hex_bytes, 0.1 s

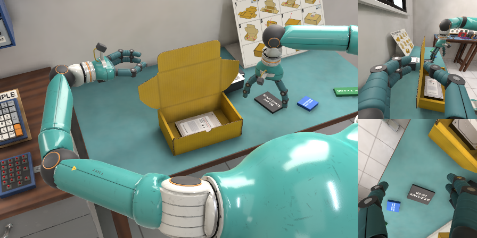R 261 840 983, 0 100 -1, -87 0 50, 119, tips 0 -69 147, 12 67 147, -12 67 148. L -148 662 963, 86 14 48, 49 3 -87, 24, tips 0 21 145, 12 -20 146, -12 -20 146. Base. Camera 952, -3 69 73, 100 4 0

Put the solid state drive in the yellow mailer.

6EC80785380A8049202008007EC7F48008227F480081C7F4800800800800800800CEE800800800800800800800800800800800800
